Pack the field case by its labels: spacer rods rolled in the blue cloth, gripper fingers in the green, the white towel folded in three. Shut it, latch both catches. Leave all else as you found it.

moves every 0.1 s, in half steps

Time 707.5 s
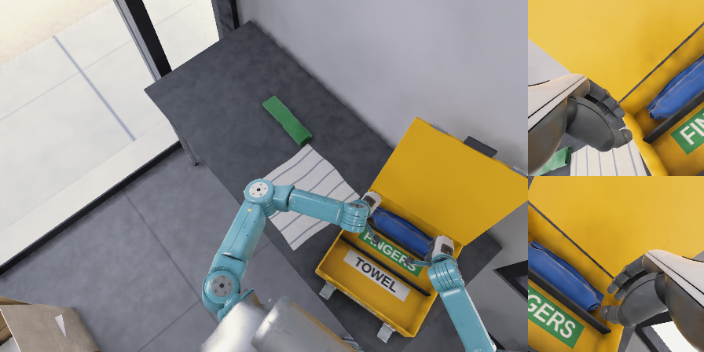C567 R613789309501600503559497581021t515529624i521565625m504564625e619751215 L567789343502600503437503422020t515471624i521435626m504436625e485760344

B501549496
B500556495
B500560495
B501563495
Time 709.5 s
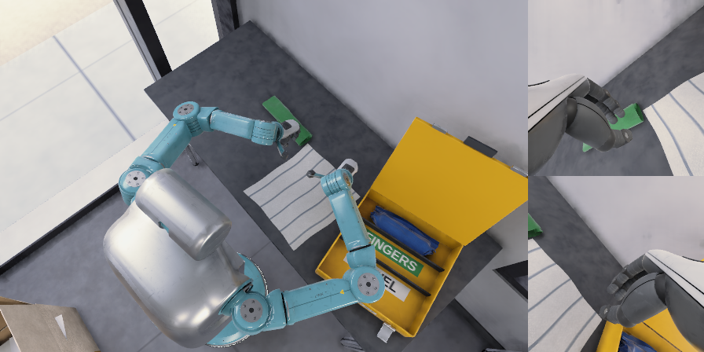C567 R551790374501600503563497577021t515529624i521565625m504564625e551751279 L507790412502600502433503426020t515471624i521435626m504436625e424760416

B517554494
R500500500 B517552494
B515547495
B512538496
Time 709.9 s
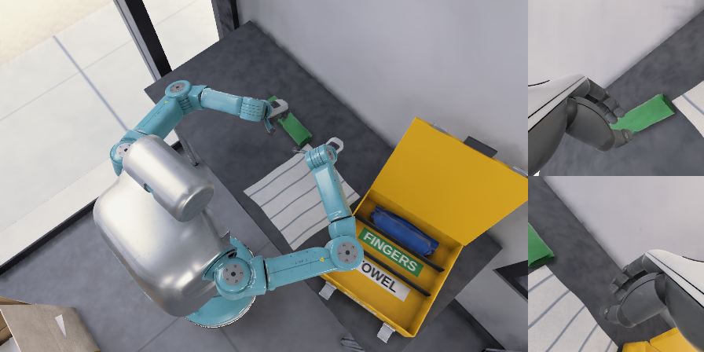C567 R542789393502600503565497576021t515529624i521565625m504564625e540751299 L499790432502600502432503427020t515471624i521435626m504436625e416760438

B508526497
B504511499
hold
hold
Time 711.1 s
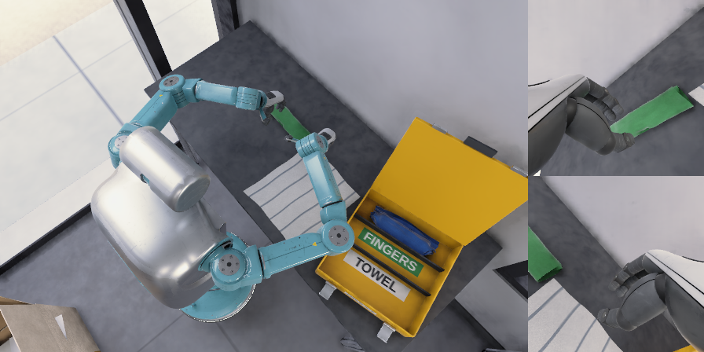C567 R537793402501600502567497574033t515523625i521571625m504571625e536753311 L496793441502600502429503429034t515477624i521429626m504429625e409762446

R469538558500508502500t500482500i500518500m500517500 L484536565500508502500t500518500i500482500m500483500
R467538558500508502500t500484500i500516500m500516500 L484536567500508500500t500516500i500485500m500485500
R469536558500508500500 L484536565500508500500
R469536558500508500500m500505500e462510562 L482536565498508500500
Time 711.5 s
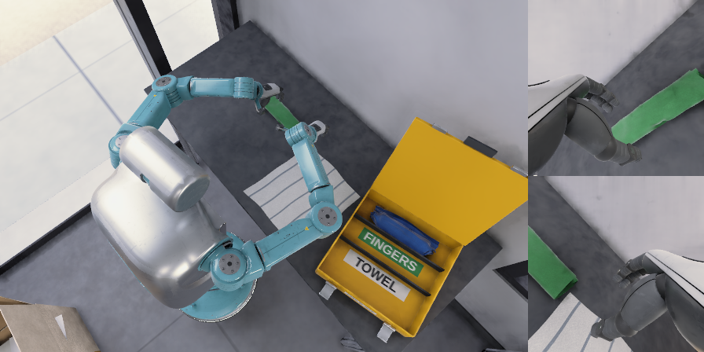C567 R530802416500600501572499570073t515503625i521591626m504591626e529757325 L492802457501600501425501434073t515497624i521409626m504409625e401764447

R469536558500508500500i500501500e458508562 L484536565498508500500
R469534558500508500500 L484536565500508500500
R471534552500506500500 L485534559500506502500
R475528545500506500500 L487528549500506500500
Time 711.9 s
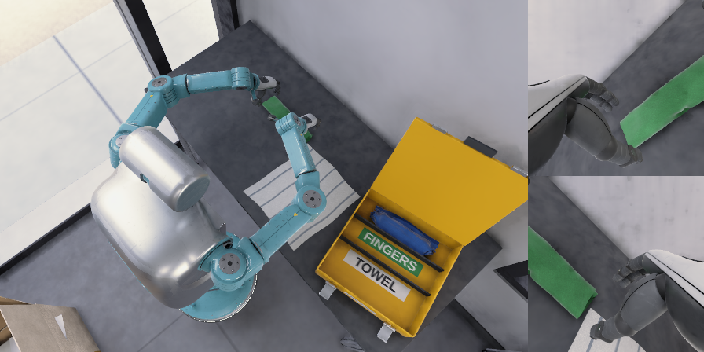C567 R524808427500600500575500566075t515502625i521592626m504592626e519759338 L489808469500600500422500438075t515498624i521408626m504409625e397766448

R482522533 L490520537500504500500
R487514523500504500500 L492514526500502500500
R493508512 L497508514
hold
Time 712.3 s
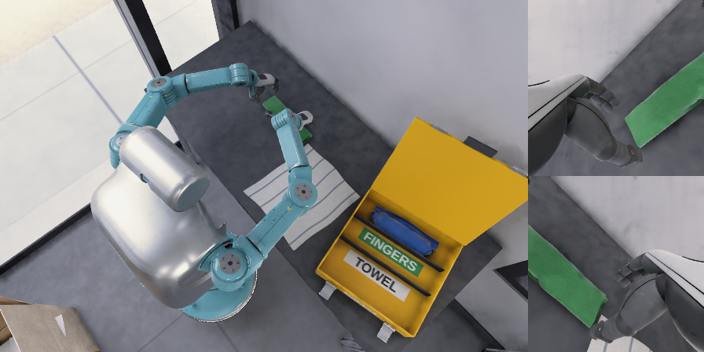C567 R521812433500600500577500564075t515502625i521592626m504592626e513760344 L488812475500600500420500440075t515499624i521408626m504408625e396766448

hold
hold
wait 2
L502498498
hold
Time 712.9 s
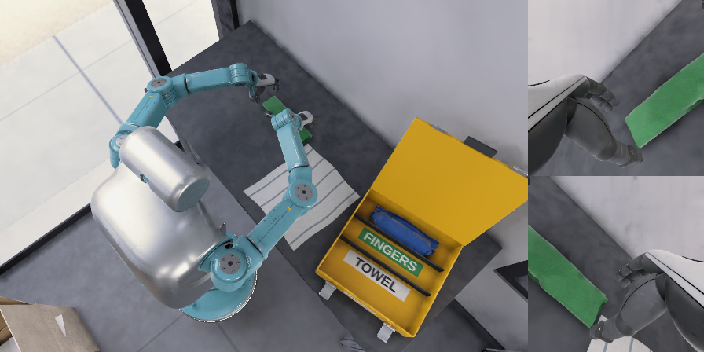C567 R521812433500600500577500564075t515502625i521592626m504592626e513760344 L488812475500600500420500440075t515499624i521408626m504408625e396766448

hold
hold
R500506502t500496500i500503500m500504500 L502508500500502500500t500503500i500496500m500496500
R502514506 L504516502
R502526508 L508526504500504502500e510502497
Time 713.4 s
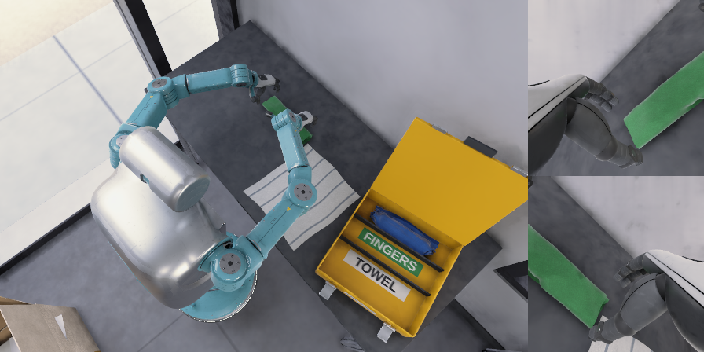C567 R521813433500600500577500564080t515499625i521594626m504595626e512761344 L488813475500600500420500440080t515501624i521405626m504406625e397767448

R504532508500500498500i500501500 L510532507e512504497
R504534508 L512534507500504500500
R504534508 L510536505
R502534506 L504536504
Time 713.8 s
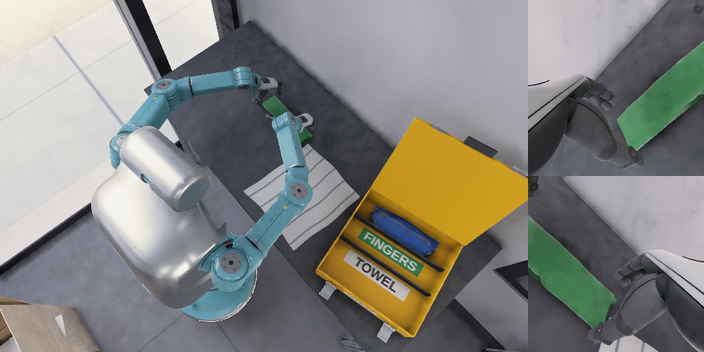C567 R522820435500600500577500564082t515498624i521595626m504596626e509764346 L490821476499600500418499442082t515502624i521405626m504405625e400769447

R502536502 L502538502
R500534500 L502534500
R500530500 L500528500
R500522500500502500500 L500522500
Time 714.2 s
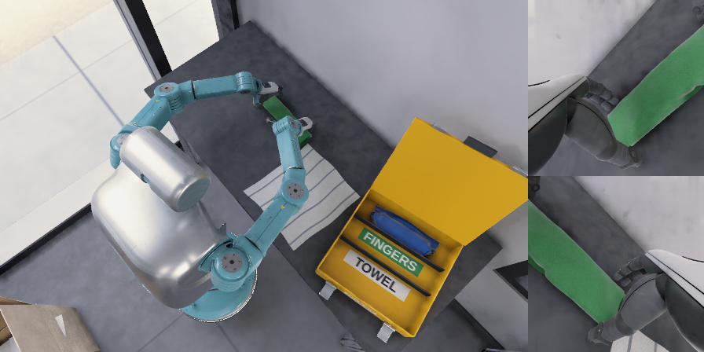C567 R522828435500600500577500564083t515498624i521595626m504596626e507768347 L491828477500600500418500443082t515502624i521405626m504405625e401772445

R500514500 L500516500
R500508500
hold
L500500500
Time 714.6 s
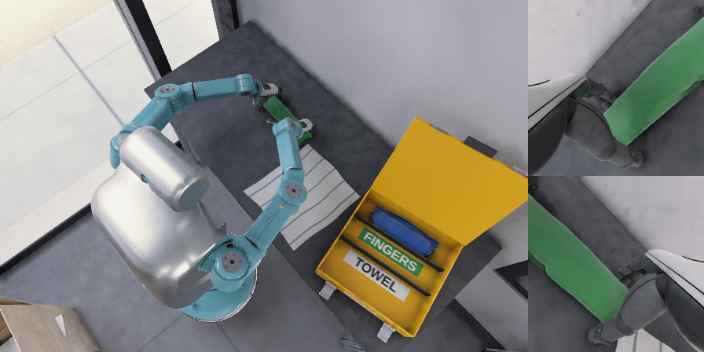C567 R522830435500600500578500563083t515498624i521595626m504596626e506768347 L491830477500600500418500443082t515502624i521405626m504405625e401773445

hold
Rt500502500i500498500m500498500 Lt500497500i500501500m500503500
Rt500504500i500496500m500495500 Lt500494500i500503500m500505500
Rt500504500i500496500 L500500500500502500500m500505500
Rt500504500i500496500m500495500 Lt500495500i500503500m500505500
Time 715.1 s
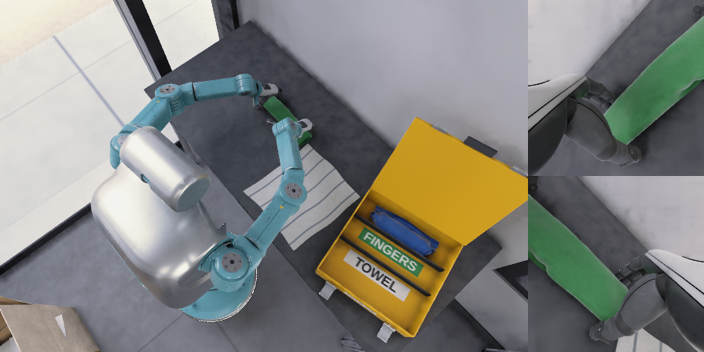C567 R522830435500600500578500563075t515502625i521591626m504591626e506768347 L491830477500600500418500443073t515496624i521407626m504409625e401773445

Rt500504500i500496500m500495500 Lt500495500i500503500m500505500
Rt500504500i500496500m500495500 Lt500495500i500503500m500505500
Rt500504500i500496500m500495500 Lt500495500i500503500m500505500
Rt500504500i500496500m500495500 Lt500495500i500503500m500505500
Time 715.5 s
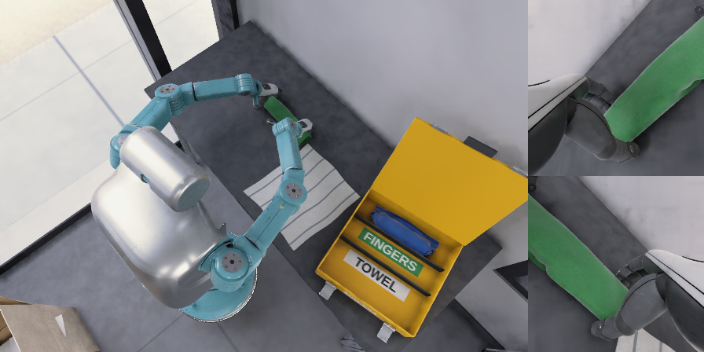C567 R522830435500600500578500563065t515506625i521586626m504585626e506768347 L491830477500600500418500443062t515491624i521411626m504415625e401773445

Rt500504500i500496500m500495500 Lt500495500i500503500m500505500
Rt500504500i500496500m500495500 Lt500496500i500504500m500505500
Rt500504500i500496500m500495500 Lt500496500m500505500
Rt500504500i500495500m500495500 Lt500496500i500504500m500505500
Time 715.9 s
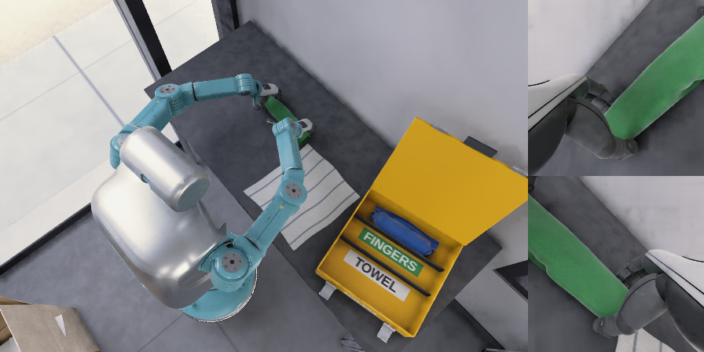C567 R522830435500600500578500563055t515511625i521581626m504579626e506768347 L491830477500600500418500443052t515486624i521415626m504422625e401773445

Rt500504500i500495500m500494500 L500502500i500504500m500505500
R500502500t500504500i500495500m500494500 Lt500497500i500504500m500505500
R500504500t500504500i500495500m500494500 L500504500t500497500i500504500m500505500
Rt500504500i500495500m500494500 Lt500496500i500504500m500505500
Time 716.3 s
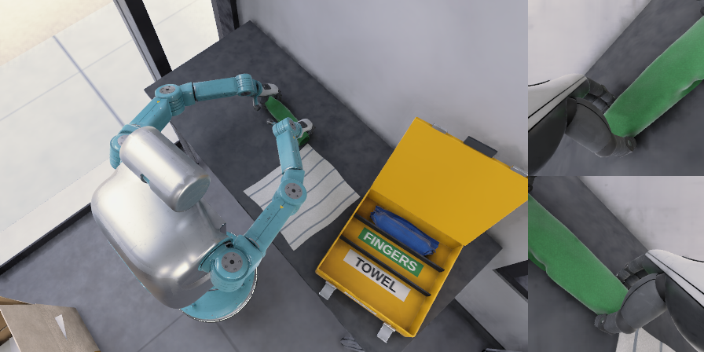C567 R522830435500600500578500563045t515515625i521576626m504573626e505769347 L491830477500600500418500443045t515483624i521418626m504427625e401773445

R498504500t500504500i500494500m500494500 Li500505500m500505500
Rt500505500i500494500m500495500 Lt500496500m500505500
R500504500t500505500i500494500m500495500 L498506498t500496500i500505500m500505500
Rt500505500i500494500m500495500 Lt500496500i500505500m500505500
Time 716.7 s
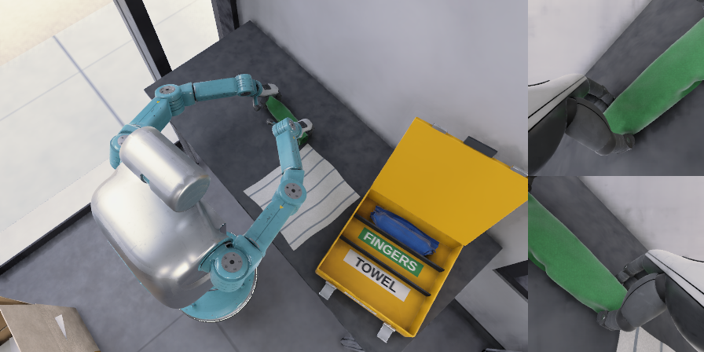C567 R522830435501600500578499563033t515520625i521569626m504566625e505769347 L491830477500600500418500443036t515479624i521421626m504433625e401773445

Rt500505500i500494500m500495500 L498504500t500496500i500506500m500505500
Rt500506500i500494500m500495500 Lt500496500i500506500m500505500
Rt500506500i500494500m500495500 Lt500496500i500506500m500505500
Rt500506500i500494500m500495500 Lt500496500i500507500m500505500
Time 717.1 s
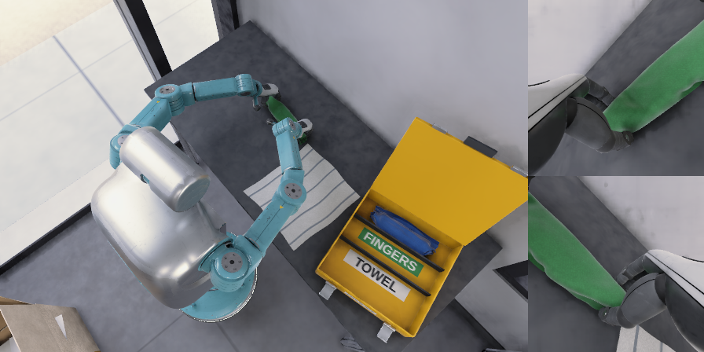C567 R522830435501600500578499563021t515526625i521563626m504560625e505769347 L491830477500600500418500443026t515474624i521426626m504439626e401773445

Rt500506500i500493500m500495500 Lt500496500i500507500m500505500
Rt500506500i500493500m500495500 Lt500495500i500508499m500505500
Rt500506500i500493500m500495500 Li500508499m500506500
Rt500506500i500492499m500495500 Lt500496500i500507500m500506500
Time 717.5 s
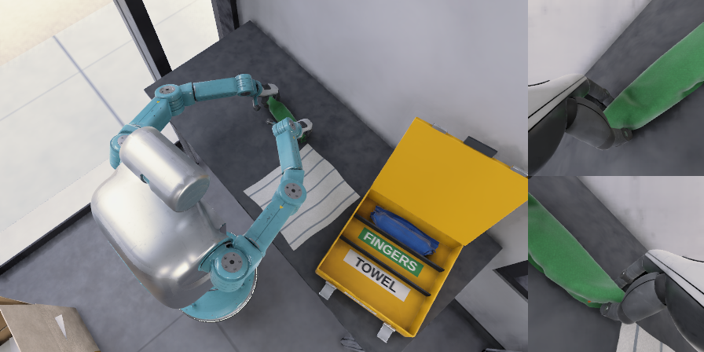C567 R522830435501600500578499563007t516533625i521555626m504553626e505769347 L491830477500600500418500443013t516469625i521436625m504447626e401773445

R500504500t500507500i500492499m500495500 Lt500495500i500505500m500506500
Rt499507499i500493498m500494500 L500502500t500495500i500506500m500506500
Rt499509499i500494498 Lt499495500i500507500
Rt500506498i500497499m500499499 Lt499494500i500507500
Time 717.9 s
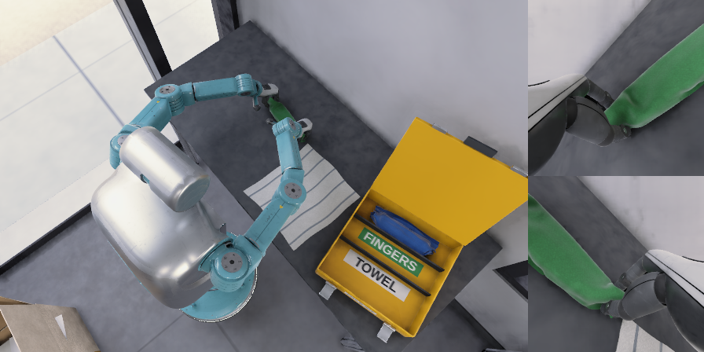C567 R522830436501600500578500563000t515534626i521549625m504549626e505768347 L491830477500600500418500443003t516465625i521442626m504452626e401773445

R498504498t501518494i499491496m501495497 Lt499494499i500507499
Rt502529489i498483493m501491495 Lt500492499i500508499
R500502500t503536484i497478489m501488494 Lt500496499i500508499
Li500508498
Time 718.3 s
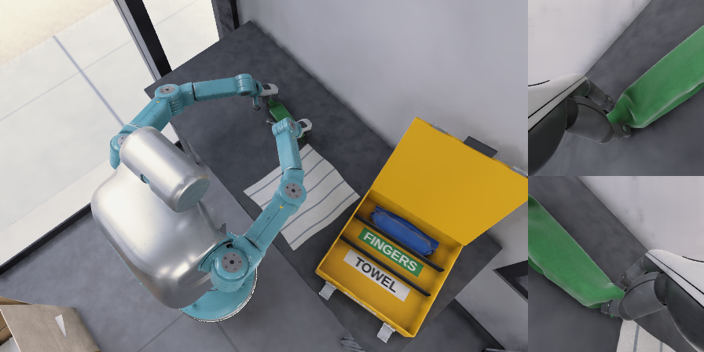C567 R522830435500600500578500563000t515535626i521549625m505549626e505769347 L491830476500600500418500443001t516465626i522446627m504452626e401773445

R502504500 Lt500489497m500504498
Lt501477492i498512495m500507496
Lt503466486i498517491m501511493
Lt504464484i498519490m502512493
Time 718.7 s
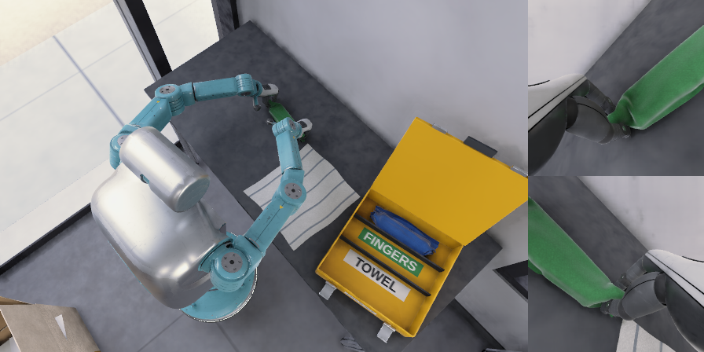C567 R522830435500600500578500563000t516535626i521549625m506549626e505769347 L491830476500600500418500443000t515464625i520449626m503453626e401773445

Li499520490
hold
R500502500
Lm502508495
R502504500
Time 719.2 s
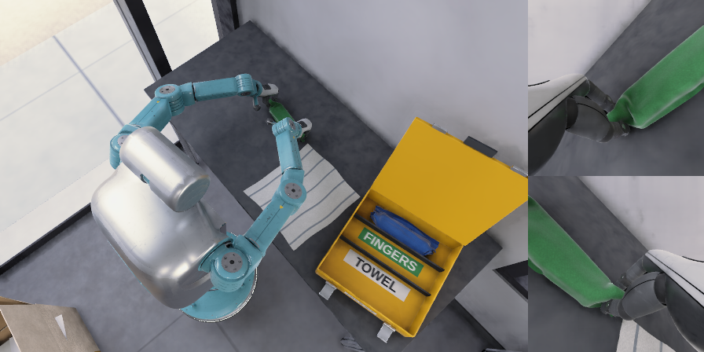C567 R522830435500600500578500563000t516535626i521549625m506549626e505768347 L491830476500600500418500443000t516462625i521447626m504454625e401773445

hold
hold
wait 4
L500502502
hold
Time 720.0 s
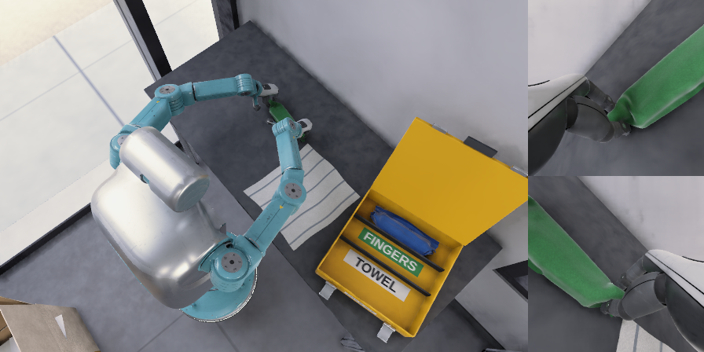C567 R522830435500600500578500563000t516535626i521549625m506549626e505769347 L491830476500600500418500443000t517462625i521447626m506454625e401773445

R500502500
hold
L500504500
R502504500
hold
hold
hold
R500502500
hold
hold
L500502500
R502504500
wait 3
R500502500 L500504500
hold
hold
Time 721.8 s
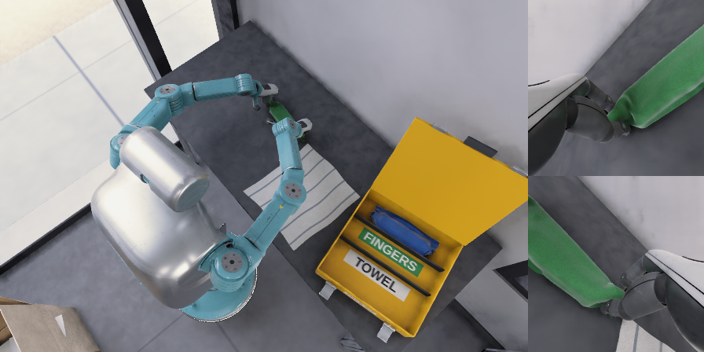C567 R522830435500600500578500563000t516535626i521549625m506549626e505769347 L491830476500600500418500443000t517462625i521447626m506454625e401773445

R500504500
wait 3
R500500500 L500500500
R500494500 L500494500
R502488500 L500488502
R500482500 L500482502
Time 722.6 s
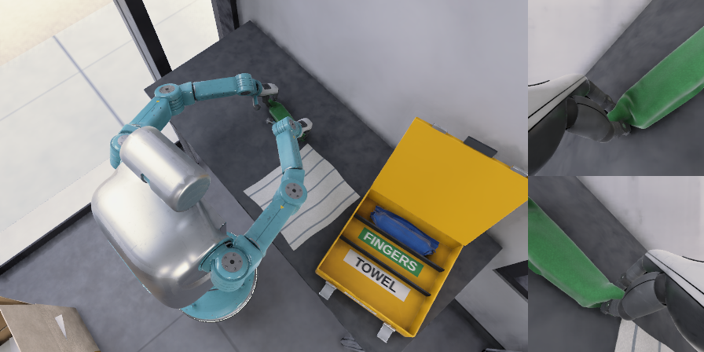C567 R522829435500600500578500563000t516535626i521549625m506549626e506768347 L491829476500600500418500443000t517462625i521447626m506454625e401772445

R500480500 L500480500500498500500
R500480500 L500478500
R502480500 L500478500
R502480500 L500480500
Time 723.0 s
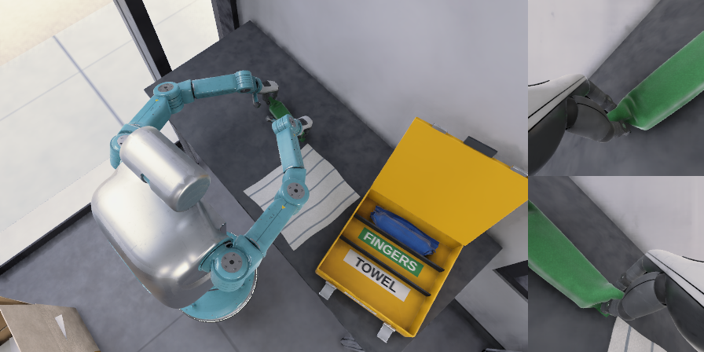C567 R522825435500600500578500563000t516535626i521549625m506549626e507766347 L491825476500600500418500443000t517462625i521447626m506454625e400771446

R500480500 L500482502
R500480500 L500480502
R500482500 L500482500
R500484500 L500484500
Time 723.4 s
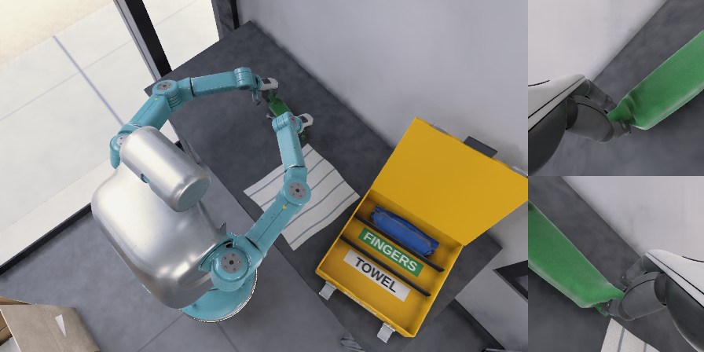C567 R522820435500600500578500563000t516535626i521549625m506549626e508765346 L491820477500600500418500442000t517462625i521447626m506454625e400769446

R500488500 L500488500
R500492500 L500492500
hold
hold
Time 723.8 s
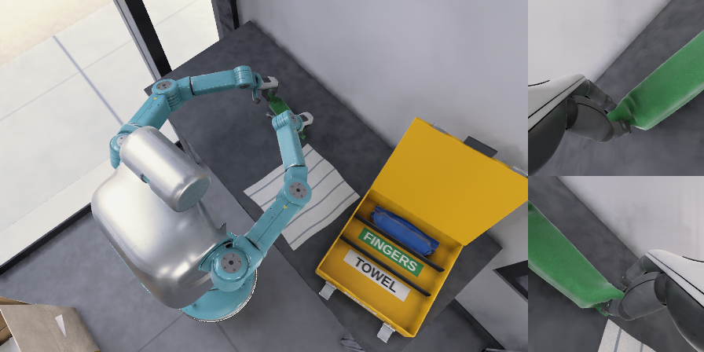C567 R522818435500600500578500563000t516535626i521549625m506549626e509764346 L491819477500600500418500442000t517462625i521447626m506454625e400769447

hold
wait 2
R502494492 L500492492
R505484484 L503484484
R507474476 L506474474
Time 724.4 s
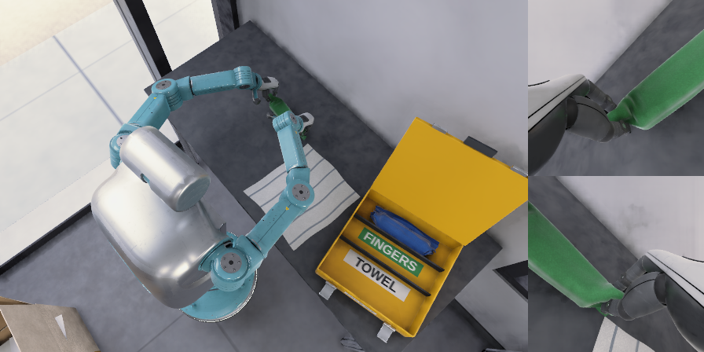C567 R523816433501600500578500563000t516535626i521549625m506549626e511764345 L491816474500600500418500442000t517462625i521447626m506454625e400768447

R508468470 L506468466500500498500
R510466467500498502500e538482470 L506466464
R512466467 L506466464
R512466467 L506466464
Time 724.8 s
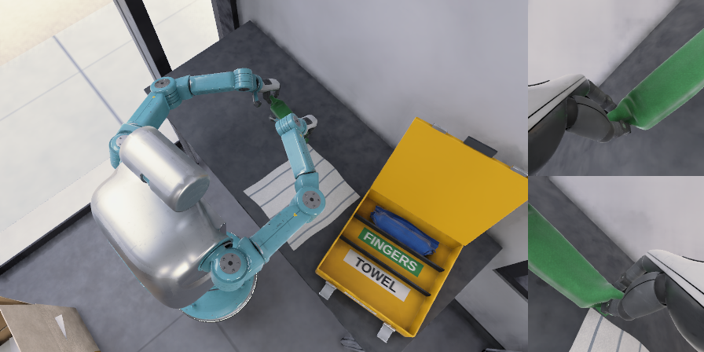C567 R525809426500600500577500564000t516535626i521549625m506549626e518761338 L492809467501600500418501442000t517462625i521447626m506454625e399767447

R510468469 L506468464
R510470467 L506470462
R510474465 L508472460500498500500
R512480461498498500500 L509478456500496500500e512490501
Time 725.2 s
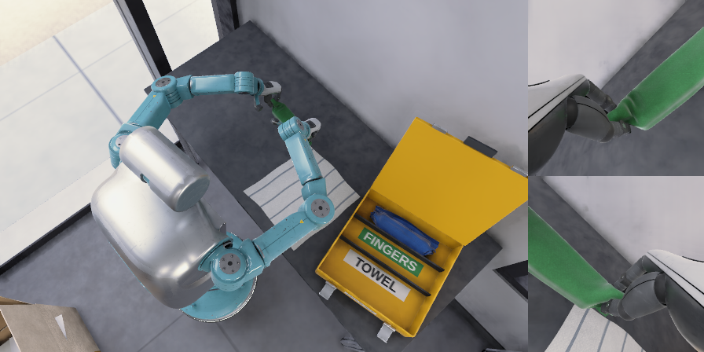C567 R527804420500600500577500564000t516535626i521549625m506549626e524759332 L494803459501600500419501442000t517462625i521447626m506454625e401765447

R514486459498496500500 L509486454e514492499
R515488457500494500500 L509490452500496500500
R515490457500494502500 L509488452500496500500
R513490457 L509490450498496502500
